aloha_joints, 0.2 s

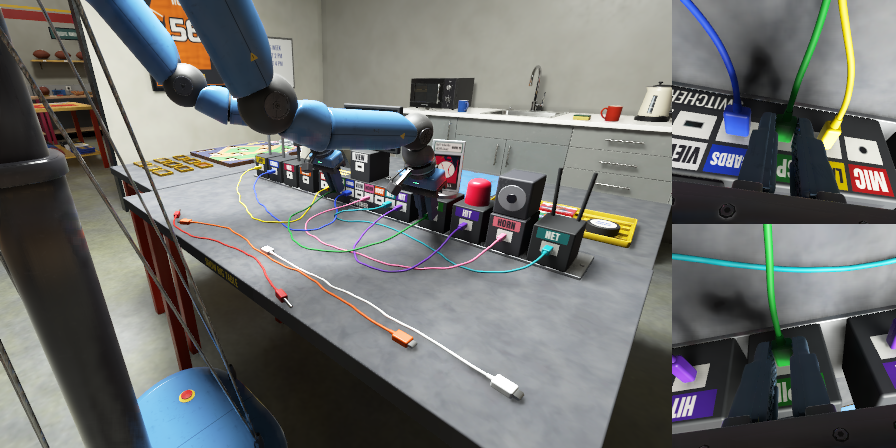R joints 18 16 68 8 -63 -20, 587 -350 65, 39 0 -92, 0 100 0, 16. L joints -30 25 55 -14 -60 35, 587 -29 64, 40 1 -92, 0 100 1, 16. Torso joints 831. Base. Camera -149 -762 377, 65 65 -39, 71 -71 -1
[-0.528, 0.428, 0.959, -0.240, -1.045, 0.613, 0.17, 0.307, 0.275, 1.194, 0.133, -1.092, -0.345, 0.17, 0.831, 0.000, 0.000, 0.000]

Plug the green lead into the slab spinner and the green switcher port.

[-0.514, 0.484, 0.858, -0.251, -0.984, 0.619, 0.00, 0.297, 0.324, 1.113, 0.136, -1.041, -0.339, 0.00, 0.831, 0.000, 0.000, 0.000]
